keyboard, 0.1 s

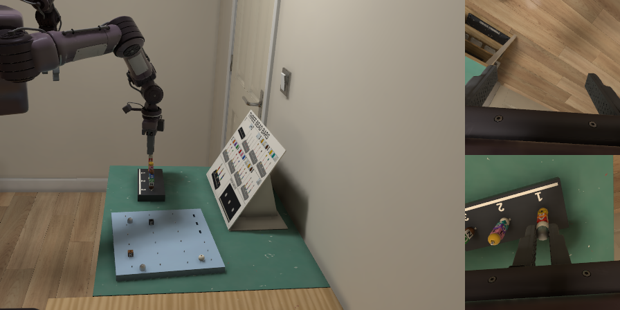R -238 646 1664, 0 100 0, 0 0 100, 15. L -644 445 1842, 0 100 0, -61 0 79, 110. Base. Camera 764, 3 36 93, 100 -8 0

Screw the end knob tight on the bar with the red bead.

R> d1 e4 x6
